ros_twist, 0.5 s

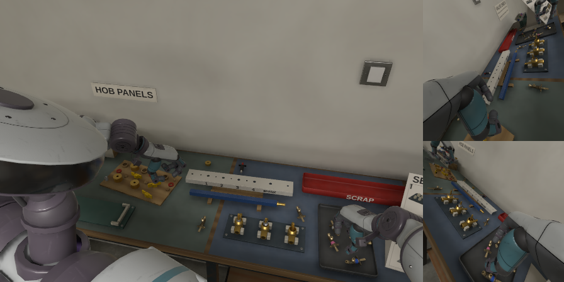R 689 -323 98, 3 12 -99, 70 70 11, 28, tips 21 24 153, 22 91 155, 9 54 93. L 589 278 125, 1 0 -100, -90 44 -1, 13, tips 24 -35 133, 26 -81 135, 9 -55 93. Base. Camera -62 -386 954, 66 47 -59, 56 -83 -3

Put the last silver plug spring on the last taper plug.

right_twist: {linear: {x: 0.000, y: 0.000, z: 0.000}, angular: {x: 0.00, y: 0.00, z: 0.00}}
right_gripper: {position: 0.027}
right_thumb: {thumb_x: 0.000, thumb_y: 0.000, thumb_z: 0.000}
right_index: {index_x: 0.000, index_y: 0.000, index_z: 0.000}
right_middle: {middle_x: 0.000, middle_y: 0.000, middle_z: 0.000}
left_twist: {linear: {x: -0.046, y: 0.259, z: 0.000}, angular: {x: 0.00, y: 0.01, z: 0.31}}
left_gripper: {position: 0.013}
left_thumb: {thumb_x: 0.000, thumb_y: 0.000, thumb_z: 0.000}
left_index: {index_x: 0.000, index_y: 0.000, index_z: 0.000}
left_middle: {middle_x: 0.000, middle_y: 0.000, middle_z: 0.000}
cmd_vel: {linear: {x: 0.000, y: 0.000}, angular: {z: 0.000}}
